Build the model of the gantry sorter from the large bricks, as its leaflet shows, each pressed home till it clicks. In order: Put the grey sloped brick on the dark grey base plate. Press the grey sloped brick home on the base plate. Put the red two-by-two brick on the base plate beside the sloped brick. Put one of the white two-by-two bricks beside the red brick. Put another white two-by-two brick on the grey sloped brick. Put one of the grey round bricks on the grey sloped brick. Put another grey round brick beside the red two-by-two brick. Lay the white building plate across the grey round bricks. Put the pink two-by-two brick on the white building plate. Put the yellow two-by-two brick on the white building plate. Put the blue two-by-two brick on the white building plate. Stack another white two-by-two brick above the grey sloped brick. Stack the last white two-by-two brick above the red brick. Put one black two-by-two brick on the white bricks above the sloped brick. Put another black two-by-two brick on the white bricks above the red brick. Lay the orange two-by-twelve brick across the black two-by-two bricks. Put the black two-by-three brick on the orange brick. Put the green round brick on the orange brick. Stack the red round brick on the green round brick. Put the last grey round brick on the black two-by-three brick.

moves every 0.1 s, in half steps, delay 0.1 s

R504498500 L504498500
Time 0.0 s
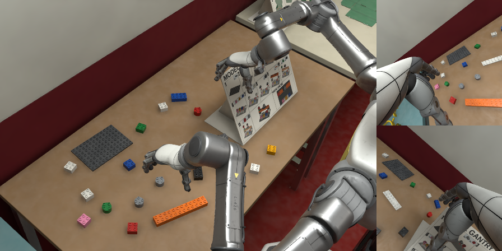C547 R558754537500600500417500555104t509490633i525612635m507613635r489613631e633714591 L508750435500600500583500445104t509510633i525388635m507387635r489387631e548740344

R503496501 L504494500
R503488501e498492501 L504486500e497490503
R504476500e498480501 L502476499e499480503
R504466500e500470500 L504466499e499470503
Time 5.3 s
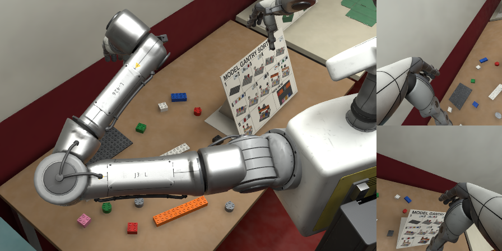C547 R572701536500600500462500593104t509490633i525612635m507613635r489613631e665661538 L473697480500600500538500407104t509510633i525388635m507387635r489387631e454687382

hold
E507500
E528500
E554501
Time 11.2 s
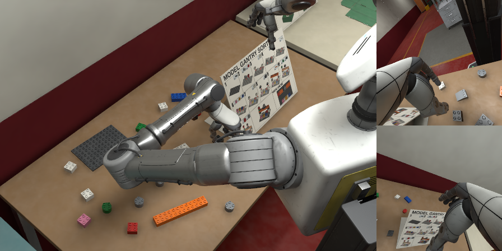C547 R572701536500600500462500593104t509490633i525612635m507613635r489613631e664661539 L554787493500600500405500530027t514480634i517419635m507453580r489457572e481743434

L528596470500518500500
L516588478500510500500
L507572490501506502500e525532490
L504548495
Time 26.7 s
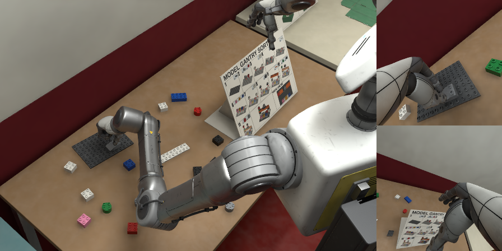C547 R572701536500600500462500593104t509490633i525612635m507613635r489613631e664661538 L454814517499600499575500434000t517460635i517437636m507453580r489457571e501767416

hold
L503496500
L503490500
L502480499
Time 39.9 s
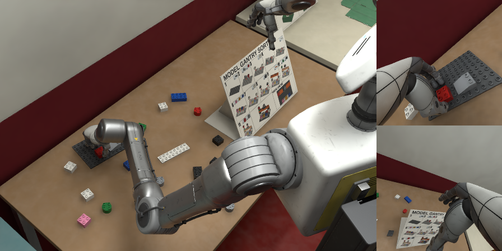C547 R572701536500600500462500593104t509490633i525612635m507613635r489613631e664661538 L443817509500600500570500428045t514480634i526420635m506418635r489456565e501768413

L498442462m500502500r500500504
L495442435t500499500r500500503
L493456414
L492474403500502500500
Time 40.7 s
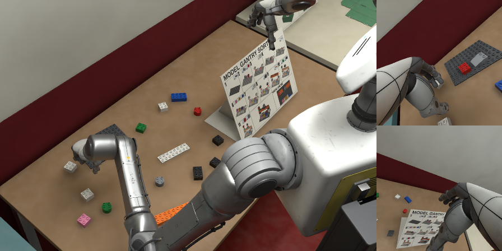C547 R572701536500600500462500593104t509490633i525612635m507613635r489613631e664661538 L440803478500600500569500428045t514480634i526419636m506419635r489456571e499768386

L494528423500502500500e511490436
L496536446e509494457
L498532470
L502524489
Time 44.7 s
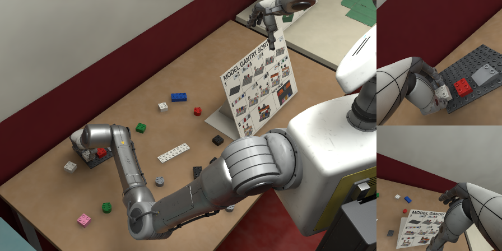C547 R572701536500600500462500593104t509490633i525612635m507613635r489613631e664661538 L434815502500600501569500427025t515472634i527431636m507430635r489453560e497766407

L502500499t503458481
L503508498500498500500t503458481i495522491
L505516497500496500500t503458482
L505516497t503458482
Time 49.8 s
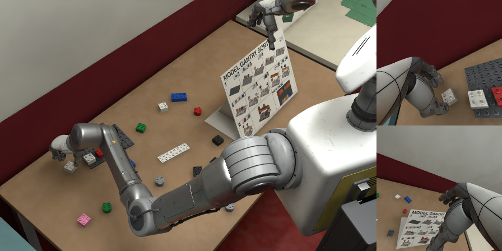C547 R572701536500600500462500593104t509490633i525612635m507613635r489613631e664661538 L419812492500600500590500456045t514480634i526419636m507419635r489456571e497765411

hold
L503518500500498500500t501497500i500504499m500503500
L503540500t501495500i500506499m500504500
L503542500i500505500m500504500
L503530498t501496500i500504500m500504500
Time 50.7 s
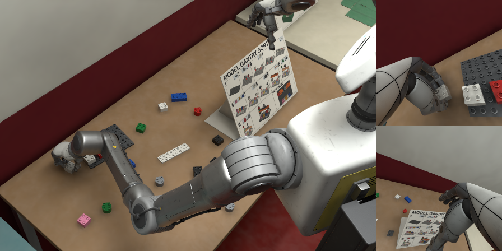C547 R572701536500600500462500593104t509490633i525612635m507613635r489613631e664661538 L419821492500600500590500457030t515473634i526427635m507427635r489456571e498766413

Lt500493498i499503499m500503499
Lt502476493i498511497m500509496r500500498
Lt504461485i498518494m499516492r500500497
Lt505459482i497520493m499519491r500500497
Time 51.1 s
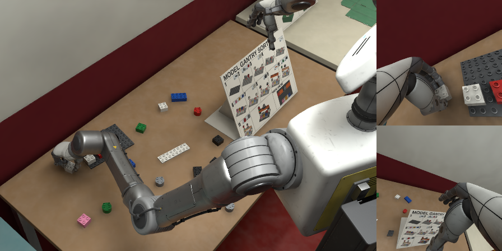C547 R572701536500600500462500593104t509490633i525612635m507613635r489613631e664661538 L419821492500600500590500457026t515471634i525429635m507428635r489456570e498766413

Lt505460483i497521493r500500497
Lt504460483m500520492r500500497
L503494498t504461482r500500497
L506476501t504460482r500499497
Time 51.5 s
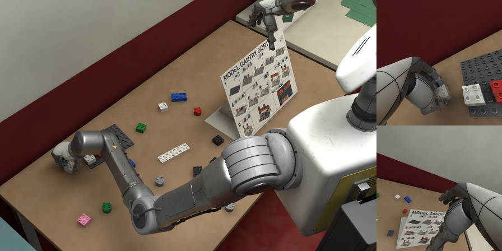C547 R572701536500600500462500593104t509490633i525612635m507613635r489613631e664661538 L419821492500600500590500457025t515470634i525429635m507429635r489456566e498766412

L512454506500502500500t504460482m498520491r500499497
L532440521500508500500t504461482r500499497e493496500
L554440538500512500500t504461482e499498506
L569452552500516500500t504461483i497522492r500499498
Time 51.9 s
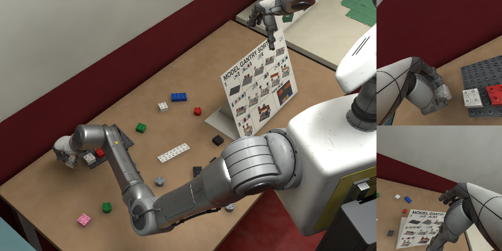C547 R571701536500600500462500593104t509490633i525612635m507613635r489613631e664661538 L424811495500600500589500454025t515470633i525429635m507428635r489455562e498766411

L576470558500520500500t504461483
L580484561500522500500t504461483r500499499
L582490559502522499500t504461483i498522492
L582496559502520499500t504461483
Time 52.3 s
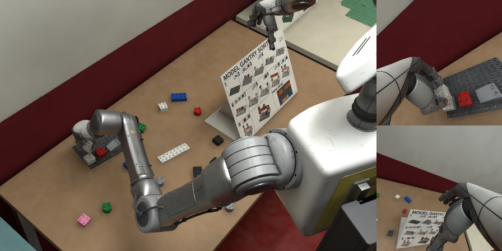C547 R572701536500600500462500593104t509490633i525612635m507613635r489613631e664661538 L440806508499600500581501441025t515470634i525429635m507429635r489454560e502768416

L579500559502520499500t504461483
L579506559500520500500t504461482
L578514557500520500500t504461482
L563526546502516499500t504461482
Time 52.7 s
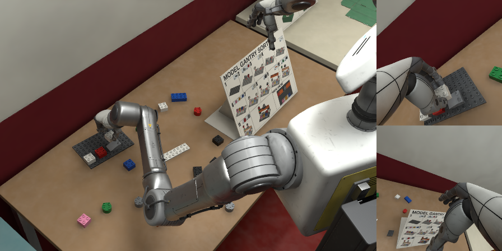C547 R572701536500600500462500593104t509490633i525612635m507613635r489613631e664661538 L455807520499600501572501431025t515470634i526429635m507428635r489454560e506769421

L545532532502512499500t504461483
L525528514t504461483
L510522503t504461483
L504512499t504461483
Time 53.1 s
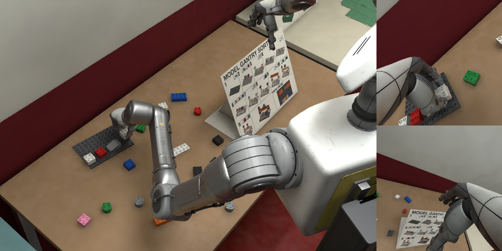C547 R572701536500600500462500593104t509490633i525612635m507613635r489613631e664661538 L465814527500600501566501425025t515470634i526429635m507428635r489454560e511770425

Lt503461483
L500498497500502500500t503461483
Lt503461483
Lt503461483
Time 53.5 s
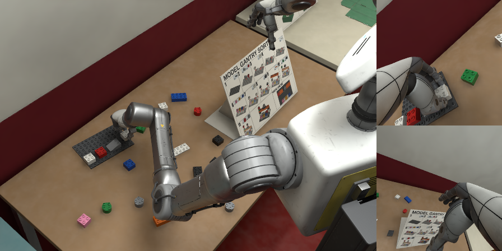C547 R572701536500600500462500593104t509490633i525612635m507613635r489613631e664661538 L465815527500600501565501424025t515470634i526429635m507428635r489454560e511770425

L502498499t503461483
L502508499502496499500t503461483
L500516497502494499500t503461483
L500516497503496500500t503461483
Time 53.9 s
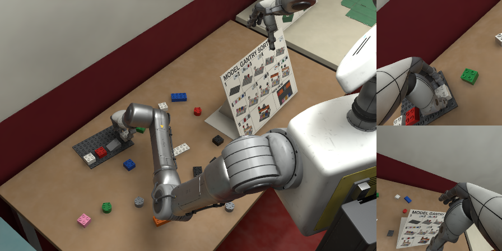C547 R572701536500600500462500593104t509490633i525612635m507613635r489613631e664661538 L465817527501600501567501426025t515470634i526429635m507428635r489454560e512770425

L500510497t503461483
L499504498t503461483
L498500497t503461483
L501500494t503461483
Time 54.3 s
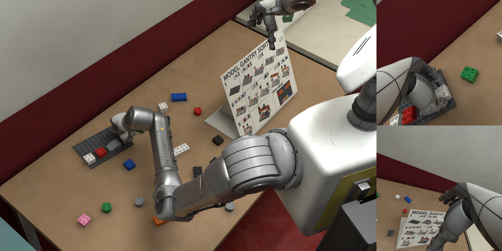C547 R572701536500600500462500593104t509490633i525612635m507613635r489613631e664661538 L464819527500600502567502426025t515470634i526429635m507428635r489454560e512770425

L505500497t503461483
L507500500t503461483
L507500503t503461483
L502500503t503461483
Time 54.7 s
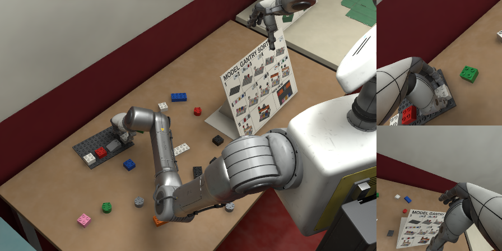C547 R572701536500600500462500593104t509490633i525612635m507613635r489613631e664661538 L465819527500600502567502426025t515470634i526429635m507428635r489454560e513771425

L498500504t503461483
L498502501t503461483
L502504496t503461483
L503508493t503461483
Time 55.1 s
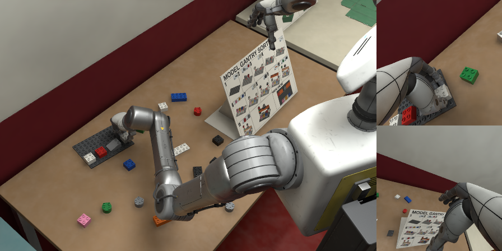C547 R572701536500600500462500593104t509490633i525612635m507613635r489613631e664661538 L465819528500600502567502426025t515470634i526429635m507428635r489454560e512770425

L501512494t503461483m499521490
L504516495t503461483
L504518495t503461483
Lt503461483
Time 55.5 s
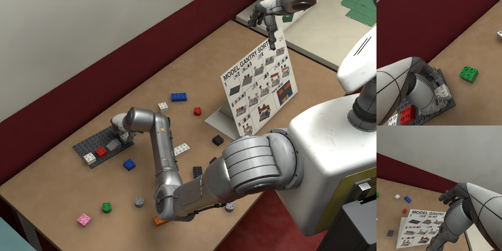C547 R572701536500600500462500593104t509490633i525612635m507613635r489613631e664661538 L465820528500600503567502426025t515470634i526429635m507429635r489454560e513770425

Lt503461483
Lt503462483
Lt503461483
Lt502470489i497517495m499516494
L504506495t500489497i499506498m500506498
L503500493t500501500i501500500m500500501
L502498496i500499500m500499500
hold
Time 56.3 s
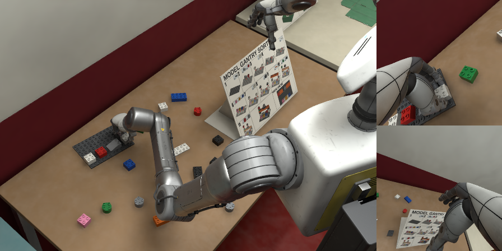C547 R572701536500600500462500593104t509490633i525612635m507613635r489613631e664661538 L465820528500600502567502426028t515472634i527428635m507427636r489454560e513771425

L502496496t500500499i500499500m500499499
L502494496t500502500i500497500m500497500
L502488499t499506500i500493500m500493500r500501503
L502480499t499508500i500492500m500492500r500502506e489492505
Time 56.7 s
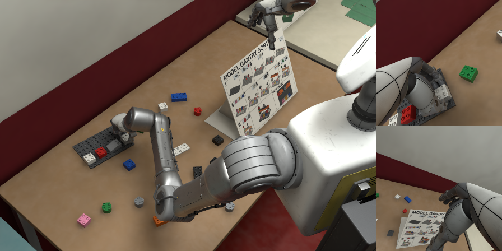C547 R572701536500600500462500593104t509490633i525612635m507613635r489613631e664661538 L465819527500600502567501426033t515474633i526425635m507424635r489454560e513771425

L506462501t499505500i500495500m500496500r500502508
L516446501r500501506
L540432501r500501505
L566428502
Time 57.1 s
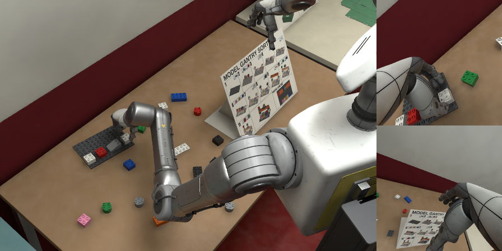C547 R572701536500600500462500593104t509490633i525612635m507613635r489613631e664661538 L467810528500600503567502426045t514480634i526419635m507419635r489456569e512770424

L588438499
L600452495497498500500
L603466485e528512497
L605474479e515510487
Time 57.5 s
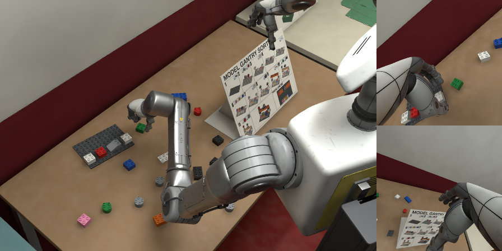C547 R572701536500600500462500593104t509490633i525612635m507613635r489613631e664661538 L486798527500600503568502427045t514480634i526419635m507419635r489457571e520773424

L604482470e509508481
L602486464e510508480
L601490455e521512478
L600492451e514510475
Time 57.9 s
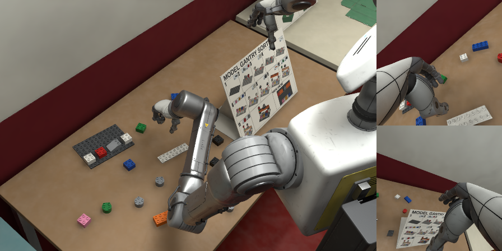C547 R572701536500600500462500593104t509490633i525612635m507613635r489613631e664661539 L505794522499600502568502427045t514480634i526419635m507419635r489457571e522775419

L596496446e517510473
L592500439496500498500e527514469
L587500433e514510468
L584502428e512508462
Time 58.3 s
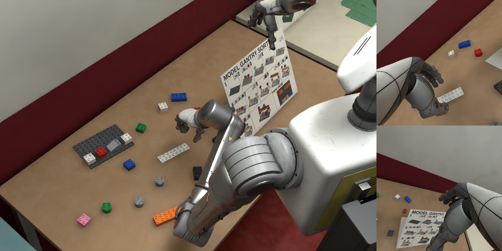C547 R572701536500600500462500593104t509490633i525612635m507613635r489613631e664661538 L528793509500600502568501427045t514480634i526419635m507419635r489457571e527779410

L579506421e527512451
L574508418e536512444
L569510414497500500500e536510437
L564512410e534506431
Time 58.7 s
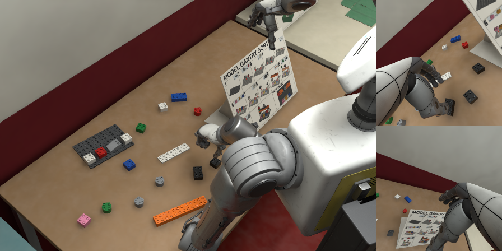C547 R572701536500600500462500593104t509490633i525612635m507613635r489613631e664661538 L543794494500600502568501427045t514480634i526419635m507419635r489457571e532781400

L556518406e543502415
L549526403
L542534404
L532544408
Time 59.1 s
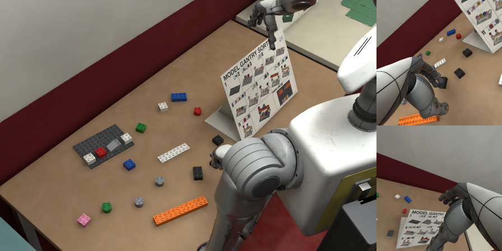C547 R572701536500600500462500593104t509490633i525612635m507613635r489613631e664661539 L556799472500600501568501427045t514480634i526419635m507419635r489457571e541780376

L519550427e493478421
L511552450e487482448
L505542472e490488473
L502528489e495494489
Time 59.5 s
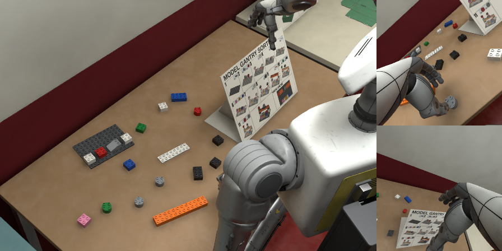C547 R572701536500600500462500593104t509490633i525612635m507613635r489613631e664661539 L560808459499600501568501427045t514480634i526419635m507419635r489457571e540777363

L500514497e497498500
Le500500503
hold
hold
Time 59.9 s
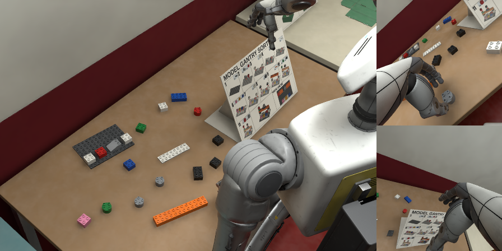C547 R572701536500600500462500593104t509490633i525612635m507613635r489613631e664661539 L560812458500600500568500427045t514480634i526419635m507419635r489457571e539776361

hold
L500500497
L498500497
hold
hold
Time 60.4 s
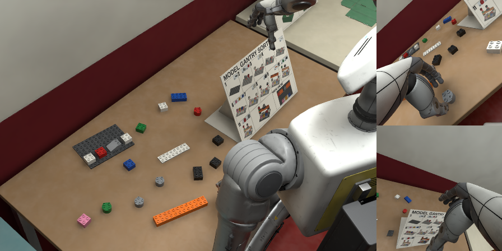C547 R572701536500600500462500593104t509490633i525612635m507613635r489613631e664661539 L560812458500600500568500427045t514480634i526419635m507419635r489457571e538776361

hold
L502522499t500498500i499504500m499503500
L502542499t501496501i499505500m499505500
L502542499i500505500m500505500
L500530500t501496500i500505500m500505500e493500505
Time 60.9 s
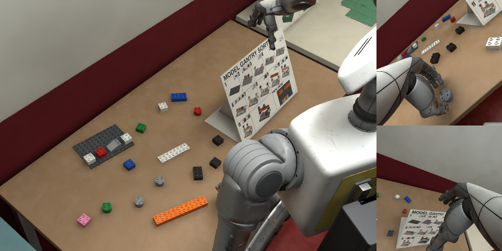C547 R572701536500600500462500593104t509490633i525612635m507613635r489613631e664661539 L560818458500600500568500427039t514477634i525423635m507423635r489457571e538776361

L499516498t501495500i500505500m500505500e492500506
L500504497i500505500m500505500e496500505
Lt501496500i500505500m500505500
Lt500499500i500505500m500505500
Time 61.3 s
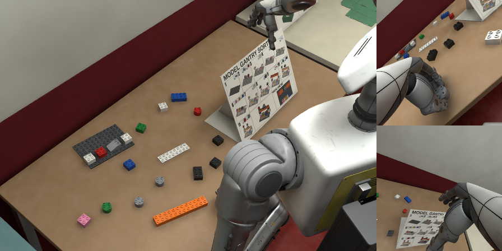C547 R572701536500600500462500593104t509490633i525612635m507613635r489613631e664661539 L560821458500600500568500427028t515473634i526429636m507429635r489457571e537775361

Lt501493499i500503499m500503499
Lt502476493i498510497m500509496r500499498
Lt505461484i497517493m499516492r500500497
Lt505458481i497520492m499519491r500500497
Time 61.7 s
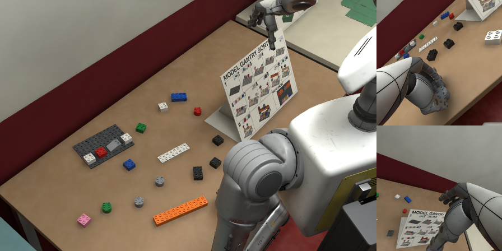C547 R572701536500600500462500593104t509490633i525612635m507613635r489613631e664661539 L560821458500600500568500427024t515471634i525430635m507431635r489456570e537775361

Lt505459481i497522491m499520490r500500497
Lt505460482r500500497
L499496498t505460482r500500497
L492476503t505460482r500499497
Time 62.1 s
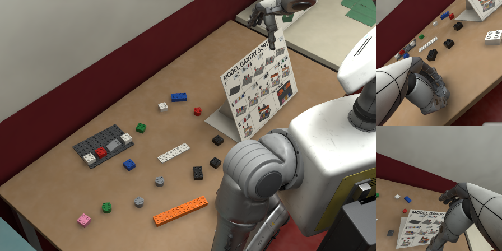C547 R572701536500600500462500593104t509490633i525612635m507613635r489613631e664661539 L560821458500600500568500427023t515469634i526430635m507431635r489456566e537775361

L481456511t505460482r500499497
L456450531t505460482r500499497
L433454548t504460482e459508549
L419464555t504460482r500499498
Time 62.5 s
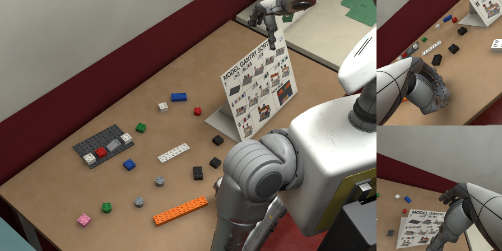C547 R572701536500600500462500593104t509490633i525612635m507613635r489613631e664661539 L553812463500600500568500427023t515469634i526430635m507431635r489455562e533777366

L413474557498502501500t504460482
L412482558t504460482r500498499
L413486560501502502500t504460482e440494553
L413488560t504460482e436488551
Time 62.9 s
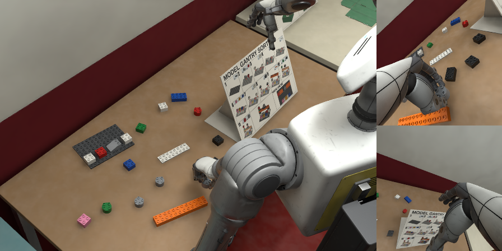C547 R572701536500600500462500593104t509490633i525612635m507613635r489613631e664661539 L536808474500600499568499426023t515469634i526430635m507431635r489454560e524777375

L413490560t504460482e442486549
L413492560t504460482e446484548
L413494560501502502500t504460482
L412494558t504460482
